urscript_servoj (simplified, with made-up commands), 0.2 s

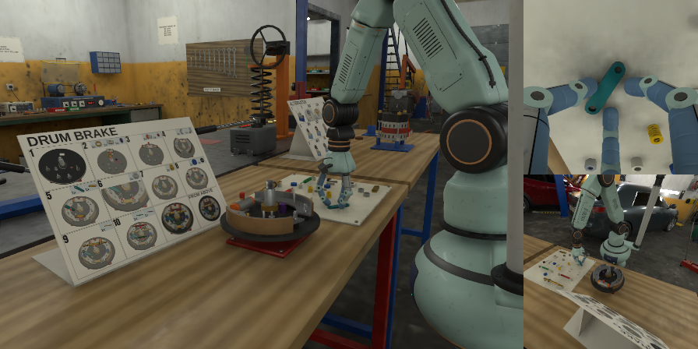R joints 28 21 128 7 25 3, 318 -181 15, 0 0 -100, 79 -61 0, 32, tips 0 -24 147, 20 12 146, -21 12 147. Torso joints 289. Base. Camera -9 787 355, 49 -83 -25, -86 -51 -1
servoj([0.4940, 0.3662, 2.2335, 0.1286, 0.4384, 0.0443])
rq_move(198)
set_thumb([0.000, -0.024, 0.147])
set_index([0.020, 0.012, 0.146])
set_middle([-0.021, 0.012, 0.147])
set_torso([0.289])
set_base([0.000, 0.000, 0.0000])

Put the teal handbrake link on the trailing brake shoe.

servoj([0.4942, 0.3676, 2.2347, 0.1289, 0.4365, 0.0438])
rq_move(214)
set_thumb([0.000, -0.019, 0.147])
set_index([0.016, 0.009, 0.147])
set_middle([-0.017, 0.010, 0.147])
set_base([0.000, 0.000, -0.0001])
